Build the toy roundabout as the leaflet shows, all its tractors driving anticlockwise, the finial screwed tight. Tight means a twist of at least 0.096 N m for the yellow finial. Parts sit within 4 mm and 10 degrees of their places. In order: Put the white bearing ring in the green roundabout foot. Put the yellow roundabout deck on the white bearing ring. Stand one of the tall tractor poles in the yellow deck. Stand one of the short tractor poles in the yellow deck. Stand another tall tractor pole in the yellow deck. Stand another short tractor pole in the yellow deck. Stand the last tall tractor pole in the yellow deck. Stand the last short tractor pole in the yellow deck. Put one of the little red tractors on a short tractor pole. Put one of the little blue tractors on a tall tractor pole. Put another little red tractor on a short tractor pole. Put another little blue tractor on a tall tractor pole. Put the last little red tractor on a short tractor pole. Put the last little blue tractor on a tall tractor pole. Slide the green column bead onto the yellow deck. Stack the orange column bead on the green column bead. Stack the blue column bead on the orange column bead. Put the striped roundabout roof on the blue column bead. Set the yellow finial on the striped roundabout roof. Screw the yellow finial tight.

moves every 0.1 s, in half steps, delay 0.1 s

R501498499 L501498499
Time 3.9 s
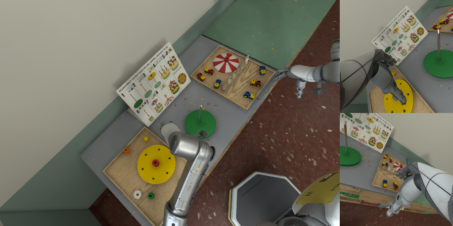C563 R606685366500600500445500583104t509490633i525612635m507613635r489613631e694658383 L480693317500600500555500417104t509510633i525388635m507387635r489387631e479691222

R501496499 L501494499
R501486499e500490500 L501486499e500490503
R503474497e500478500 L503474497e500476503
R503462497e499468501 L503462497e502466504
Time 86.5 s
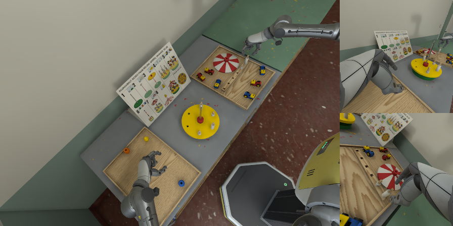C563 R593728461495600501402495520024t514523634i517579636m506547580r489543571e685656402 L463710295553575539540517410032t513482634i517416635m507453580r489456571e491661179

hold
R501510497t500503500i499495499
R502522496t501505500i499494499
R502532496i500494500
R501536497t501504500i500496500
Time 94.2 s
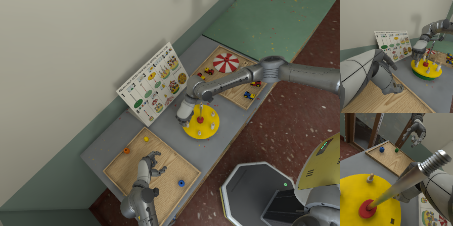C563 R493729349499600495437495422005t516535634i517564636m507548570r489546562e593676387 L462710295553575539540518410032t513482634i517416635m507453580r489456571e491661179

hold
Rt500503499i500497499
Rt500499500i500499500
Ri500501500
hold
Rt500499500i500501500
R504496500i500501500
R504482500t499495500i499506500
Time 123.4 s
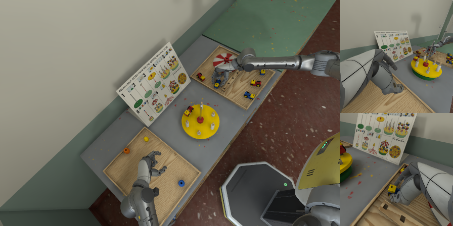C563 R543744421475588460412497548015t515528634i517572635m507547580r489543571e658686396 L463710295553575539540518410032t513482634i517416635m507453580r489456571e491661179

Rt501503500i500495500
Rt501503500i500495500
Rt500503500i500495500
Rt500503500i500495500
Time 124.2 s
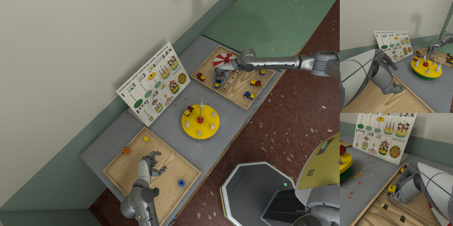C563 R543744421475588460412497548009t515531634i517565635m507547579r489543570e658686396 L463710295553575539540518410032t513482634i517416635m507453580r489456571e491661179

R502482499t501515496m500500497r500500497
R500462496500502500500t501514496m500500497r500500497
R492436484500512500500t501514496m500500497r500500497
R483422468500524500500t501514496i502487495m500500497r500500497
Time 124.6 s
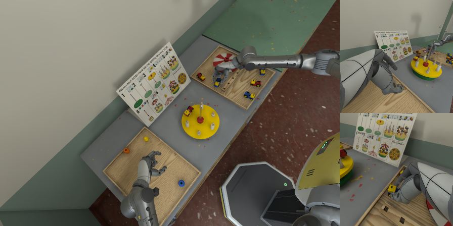C563 R542737420474588461414497551008t516532634i517565635m507548575r489544566e660685396 L463710295553575539540517410032t513482634i517416635m507453580r489456571e491661179

R476426456500532500500t501513496m500500497r500501497
R471442449498536501500t501513496m500500497r500501497
R470456450498536501500t501514496i502487496m500500497r500501497
R470466450500538500500t501514496m500500497r500501498
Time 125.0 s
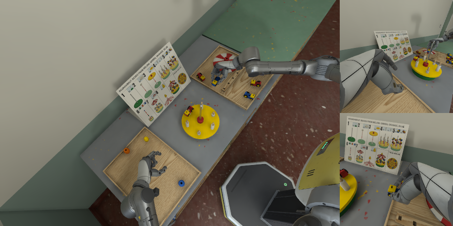C563 R537725412466588467427497569008t516532634i517565635m507548571r489544563e660690392 L463710295553575539540518410032t513482634i517416635m507453580r489456571e491661179

R470470450500538500500t501514496m500500497r500501498
R470474448500538500500t501514497m500501498r500502499
R470478448500538500500t501514497
R469478449500538500500t501514497
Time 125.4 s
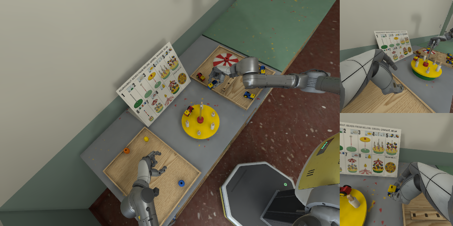C563 R529718400457588480452497588008t516532634i517565635m507549568r489547560e647704380 L463710295553575539540517410032t513482634i517416635m507453580r489456571e491661179

R469478449500538500500t500513496e420530457
R468478447501538497500t500513496
R469478449501538497500t500513496
R469478449500538500500t500513496
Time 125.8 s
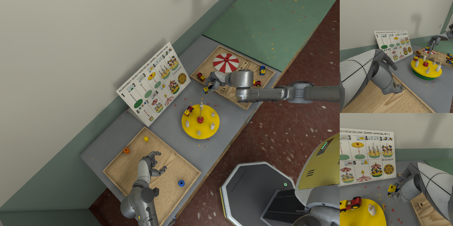C563 R523714392454588491476497597008t516532634i517565635m507549568r489547560e635709372 L462710295553575539540517410032t513482634i517416635m507453580r489456571e491661179

R469480449500538500500t500513496
R469480449501538497500t500513496e408498453
R469484449501536497500t500513496
R471490452499534498500t500513496
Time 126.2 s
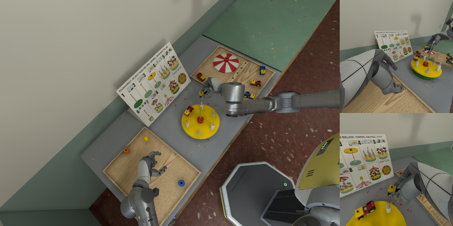C563 R515709380453588506507497600008t516532634i517565635m507549568r489547560e613711359 L462710295553575539540518410032t513482634i517416635m507453580r489456571e491661179

R479504466499524498500t500513496
R490516480502512499500t500513496
R498514492t500513496
R502504499500502500500t500513496
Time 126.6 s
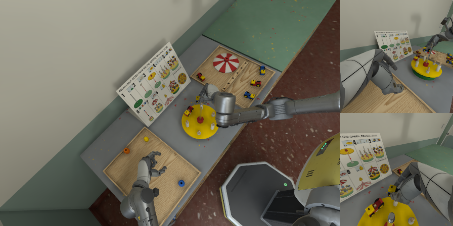C563 R512711376454588512519497598008t516532634i517565635m507549568r489547560e607711353 L462710295553575539540518410032t513482634i517416635m507453580r489456571e491661179

Rt500513497
Rt500513497
Rt500513497
Rt500514496
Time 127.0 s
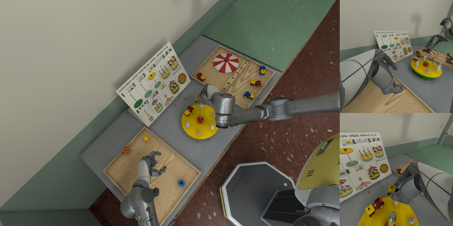C563 R512711376454588512519497598009t516532634i517565635m507549568r489547560e606711352 L462710295553575539540518410032t513482634i517416635m507453580r489456571e491661179

Rt500514496
R504498500t500514496
Rt500514496
Rt500514496
R504502500499500498500t500514496
R505508501496500498500t500514496
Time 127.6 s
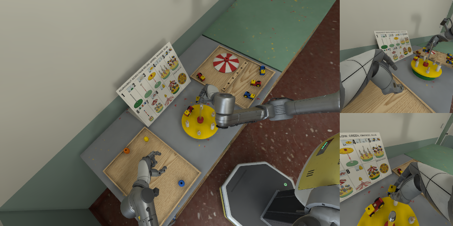C563 R512711376455589511519497598008t516532634i517565635m507549568r489547560e606711352 L462710295553575539540518410032t513482634i517416635m507453580r489456571e491661179

R505510501t500514496
R504510500499502498500t500514496
R504512500t500514496
R504512500t500514496
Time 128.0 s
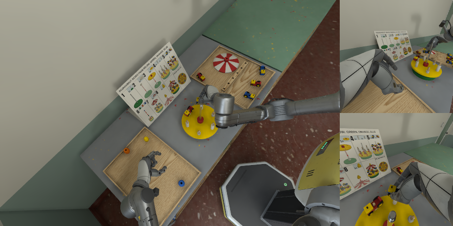C563 R513714376456589511520498598008t516532634i517565635m507549568r489547560e607712352 L462710295553575539540518410032t513482634i517416635m507453580r489456571e491661179

R504516500t500514496e508502505
R504522500t500514496
R503522501t500514496
R503518501t500514496
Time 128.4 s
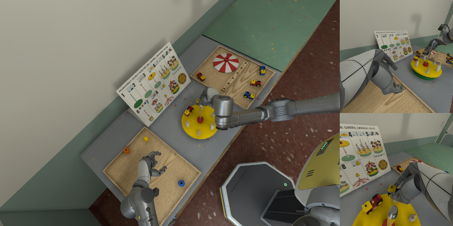C563 R513719376456589511520498598008t516532634i517565635m507549568r489547560e609713352 L463710295553575539540518410032t513482634i517416635m507453580r489456571e491661179

R503510501t500514496
Rt500514496
Rt500514496
Rt500514496
Rt500511497i502489497
Rt500504499i501496499
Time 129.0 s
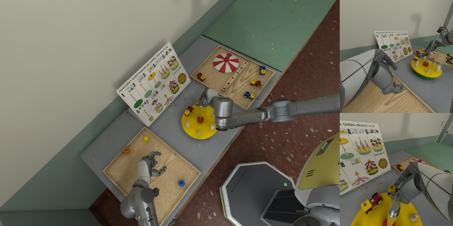C563 R513720376456589511520498598008t516532634i517565635m507549568r489547560e609713351 L462710295553575539540518410032t513482634i517416635m507453580r489456571e491661179

R502498499500498500500t500499500i500501500
hold
Rt500499500
Rt500499500i500501500
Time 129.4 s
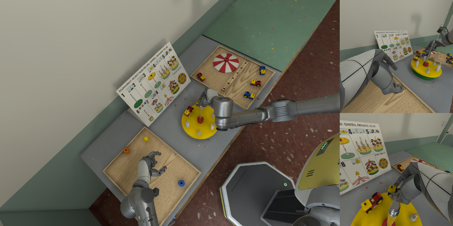C563 R513720376456589510519498598011t515530634i517567636m507549568r489547560e609713351 L462710295553575539540518410032t513482634i517416635m507453580r489456571e491661179

R503496501t500497500i500502500
R504484500t499494500i499509500m500500502r500499503
R504468502t498491500i499511500m500501504r500498506
R503444517499496498500t498490500i499512500m500499506r500497507
R505430535499488494500t498489500i500511500m500498508r500498507e477470542
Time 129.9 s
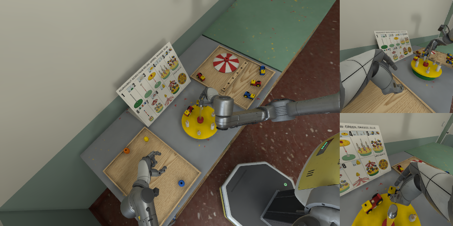C563 R513715376456589510519498598023t514523634i516576636m507549571r489545565e607711353 L462710295553575539540518410032t513482634i517416635m507453580r489456571e491661179

R509454560499480487500t498489500i500511500m500498507e494468562
R508490582498472482500t498489500i500511500m500499505r500500503e514470569
R510518593498470482500t498489500i500511500e529474567
R511534591498470482500i500509500e536476563
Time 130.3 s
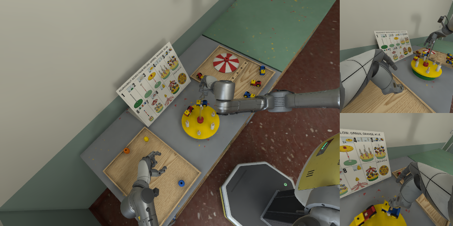C563 R514709390465594502502498600043t512510634i516590636m507547579r489544571e609705367 L462710295553575539540518410032t513482634i517416635m507453580r489456571e491661179

R510544590501468483500m500500501
R509546591504468484500t500499500
R509548591504468484500
R511550591506470482500
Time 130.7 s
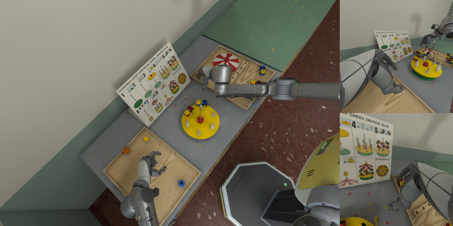C563 R515719409479598497479498598052t511504634i516597636m507547580r489544571e616700378 L463710295553575539540518410032t513482634i517416635m507453580r489456571e491661179

R511550592507470484500
R510550590507468484500
R510552585508470486500
R508550579509472488500e497468530
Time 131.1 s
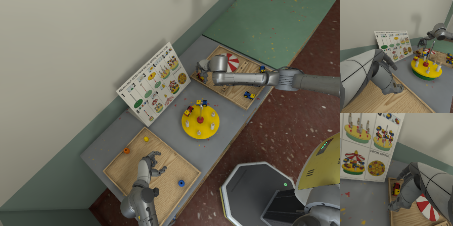C563 R517730428493600498457499590052t511504634i516597636m507547580r489544571e618693387 L463710295553575539541518410032t513482634i517416635m507453580r489456571e491661179

R509546558506480491500
R507536531505490497500
R505522511502496499500
R504508502
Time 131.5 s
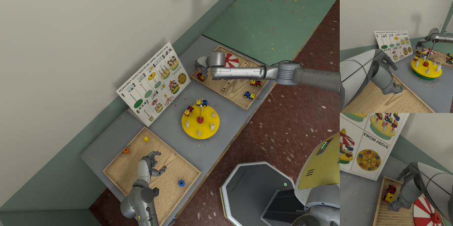C563 R518739439499600501446499584052t511504634i516597636m507547580r489544571e618690389 L462710295553575539540517410032t513482634i517416635m507453580r489456571e491661179

R502500499501500502500
hold
hold
hold
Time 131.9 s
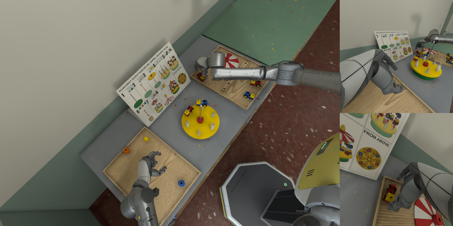C563 R518739439499600501445498584052t511504634i516597636m507547580r489544571e618690389 L463710295553575539540518410032t513482634i517416635m507453580r489456571e491661179

R504514500t500501500i500499500
R504528500t500503500i500497500
R503534498500502500500
R502530499t500503500i500497500
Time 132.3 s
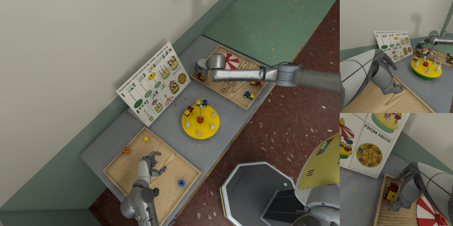C563 R518744439499600501446498584049t511506634i516595636m507547580r489544571e617692387 L463710295553575539540518410032t513482634i517416635m507453580r489456571e491661179

R503518501t500503500i500497500
Ri500497500
Rt500503500i500497500
Ri500496500
R502498499500498500500t500502500
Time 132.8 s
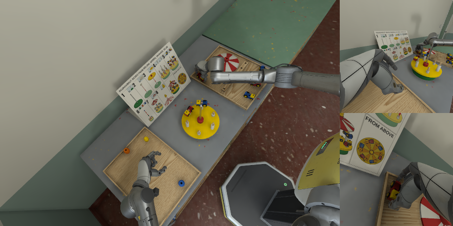C563 R518747439499600501446498584043t512509634i516591636m507547580r489544571e617693386 L463710295553575539540518410032t513482634i517416635m507453580r489456571e491661179

R502500499t500502500i500496500
Ri500496500
Ri500496500
Rt500502500i500495500
